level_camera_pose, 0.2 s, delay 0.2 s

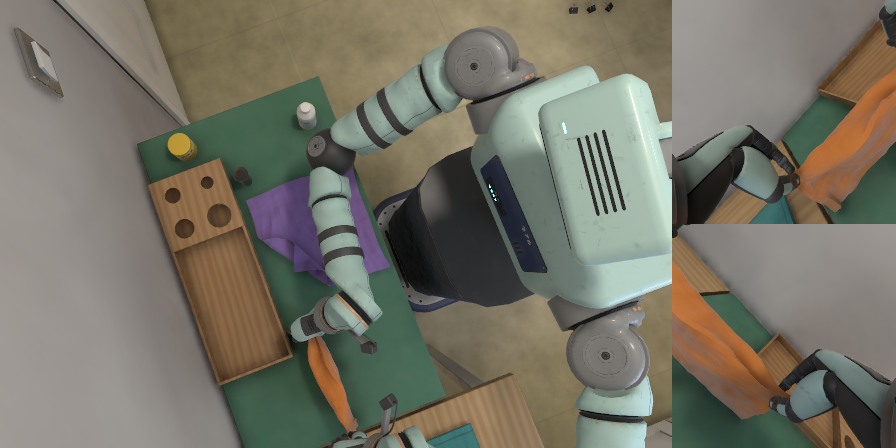R -56 1052 -89, 0 100 0, -94 0 -35, 0, tips 12 33 104, 14 47 104, 5 38 53. L 18 1023 -292, 1 100 0, 94 -1 35, 0, tips 13 -30 103, 15 -44 103, 5 -37 53. Base. Camera 1165, 0 99 11, 100 0 0
R486763228500600500406500465000t500500500i500500500m500500500 L505756177501600500594499535000t500500500i500500500m500500500 B500500500

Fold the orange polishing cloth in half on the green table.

R480762226500600500407499464000t501509497i501492497m500500501 L499755175500600500594500535000t500494498i501506498m500501501
